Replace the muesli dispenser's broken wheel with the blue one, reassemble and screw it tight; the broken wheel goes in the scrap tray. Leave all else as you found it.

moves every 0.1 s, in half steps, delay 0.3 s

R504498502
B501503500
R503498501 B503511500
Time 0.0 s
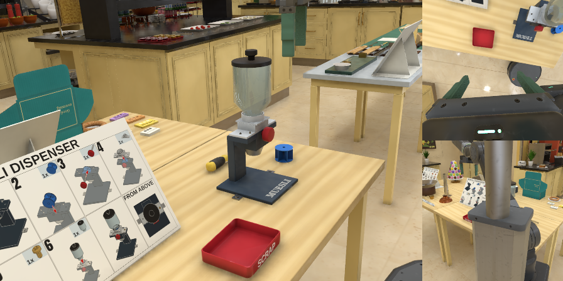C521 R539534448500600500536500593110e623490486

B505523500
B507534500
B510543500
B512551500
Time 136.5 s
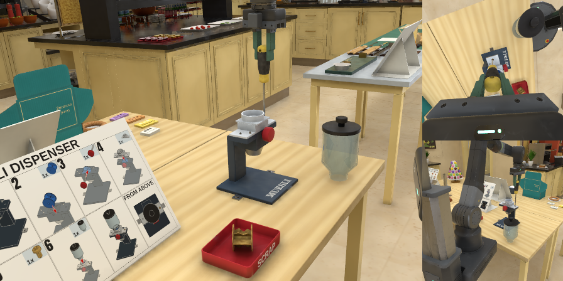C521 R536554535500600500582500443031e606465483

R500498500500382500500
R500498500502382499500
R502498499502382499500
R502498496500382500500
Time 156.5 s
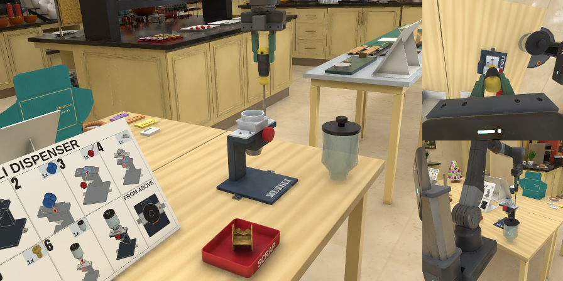C521 R536555535500600500586500449031e606465484

R502498499500494500500
hold
hold
hold
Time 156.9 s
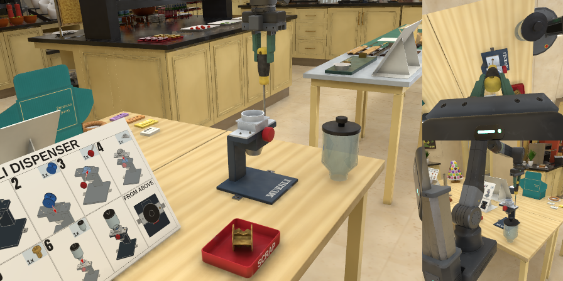C521 R536555535500600500578500437031e606465484

hold
R502482499
R503466501500496500500
R503468508503484498500
R501480519507468495500
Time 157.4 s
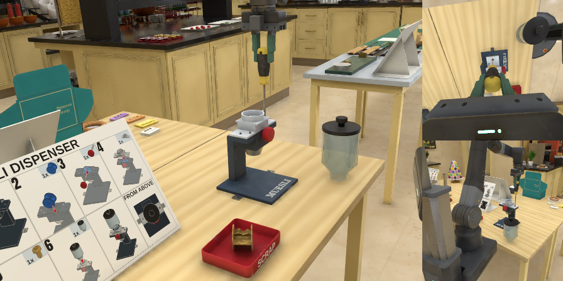C521 R536554535500600500579500439031e606465483

R495492532509444492500
R492502542510422486500
R488514542512412482500
R482526541513408479500
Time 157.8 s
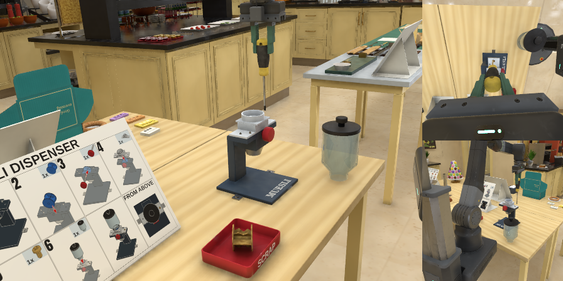C521 R535550539503600504592499461031e605465484

R479540536509408477500
R474552532506412474500
R469562529504414471500
R468570527501414470500
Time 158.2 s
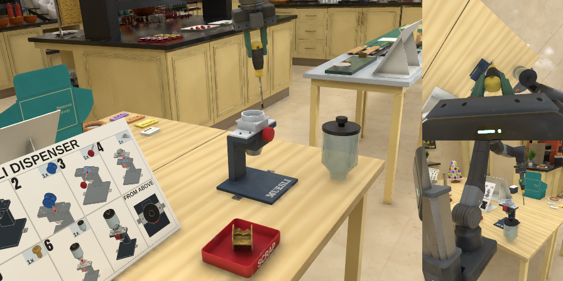C521 R531556549511598517595485527031e596470488

R468576527499416470500
R468576527497416468500
R468576527495416465500
R469574529492418464500
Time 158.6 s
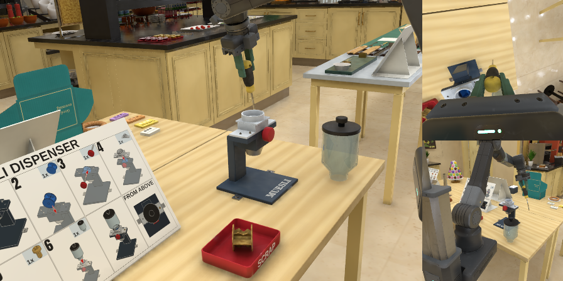C521 R524571555519594527554467577031e583479492

R471572532490418463500
R474568537489418462500
R475562539487418460500
R477558540486420459500
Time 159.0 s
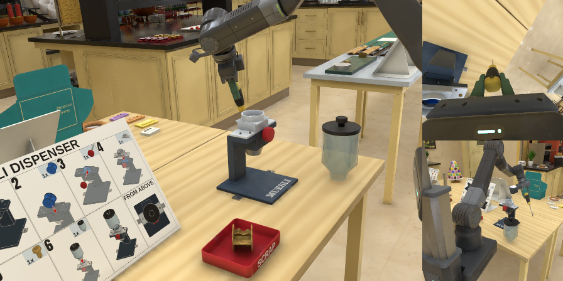C521 R516588562524590536488466593031e570492496

R482548537487428463500
R486536529487440467500
R489526515491460477500
R489526498495476486500
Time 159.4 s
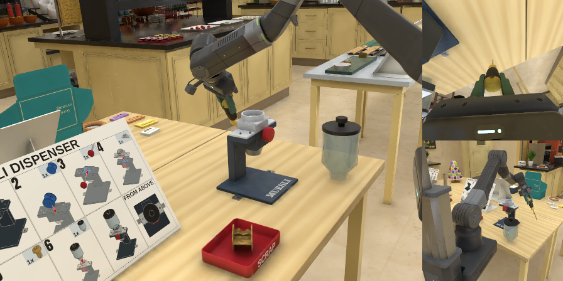C521 R511601571528586542431488571031e561505502

R483532478
R476542461
R471554454497500502500
R475562456
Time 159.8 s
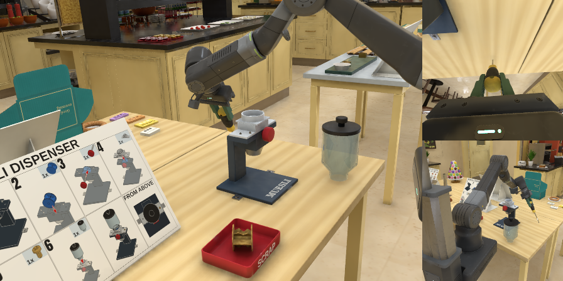C521 R508607571530584545417500555031e557512502

R480564463
R482568466495500503500
R484570472
R487568477495500506500
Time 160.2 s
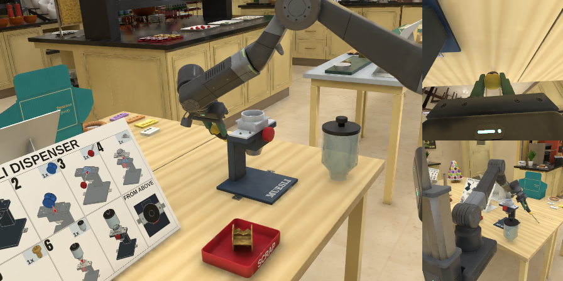C521 R502619562530584545416500555032e551520498

R493560486
R498548489
R498536494
R501528497497500502521
